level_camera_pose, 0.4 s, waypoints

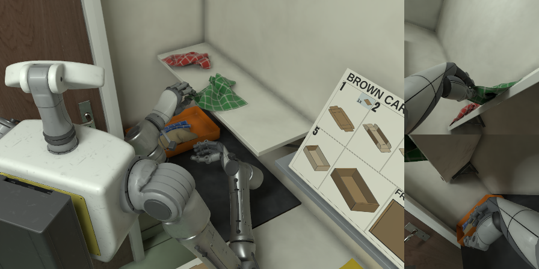R -28 957 1056, -96 21 20, 20 0 98, 33, tips 14 26 134, 25 75 136, 6 76 136, -11 76 132. L -45 723 1059, 50 39 78, -23 92 -31, 0, tips 19 -55 133, 25 -69 135, 7 -69 135, -11 -65 132. Base. Camera 1108, 0 64 77, 100 1 0
R493739514404521520520500598033t500500500i500500500m500500500r500500500 L489681515550539578477592469000t500500500i500500500m500500500r500500500 B500500500

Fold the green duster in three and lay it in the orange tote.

R493739514404521520521500598034 L480678515541533585481594472000t500497499i500503500
